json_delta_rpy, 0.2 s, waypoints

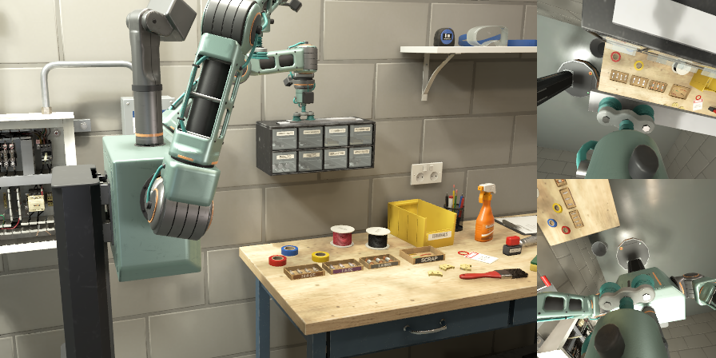R 316 26 1607, 0 0 -100, 0 -100 0, 40. L 604 450 1396, 1 1 -100, 100 0 1, 0. Camera -116 -1303 1641, 32 92 -23, 95 -32 0

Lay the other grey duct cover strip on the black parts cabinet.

{"right": {"position": {"x": 0.2, "y": 1.2, "z": -0.2}, "rotation": {"roll": -0.1, "pitch": 0.0, "yaw": 0.0}}, "left": {"position": {"x": -2.4, "y": 54.2, "z": 9.7}, "rotation": {"roll": 0.3, "pitch": 0.1, "yaw": 0.1}}}
